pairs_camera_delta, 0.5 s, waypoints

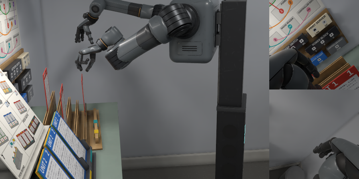R -283 -275 2152, 4 96 28, -75 -16 64, 96, tips 17 -13 122, 29 106 123, 6 107 125, -18 107 121. L -251 -106 1891, -22 95 23, 97 18 17, 14, tips 17 -31 123, 25 -62 125, 6 -62 124, -13 -40 67. Base. Camera 689, -4 -96 -28

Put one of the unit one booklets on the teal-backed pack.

R: position x=+0 y=+0 z=-1 | L: position x=-14 y=+14 z=+23 rotation rx=+0.5 ry=-0.2 rz=+0.4 grip=+1 thumb thumb_x=+0 thumb_y=+1 thumb_z=+0 index index_x=+0 index_y=+0 index_z=+0 middle middle_x=+0 middle_y=+0 middle_z=+0 ring ring_x=+0 ring_y=+0 ring_z=+0 | base forward=+0 left=+0 turn_left=+0.0
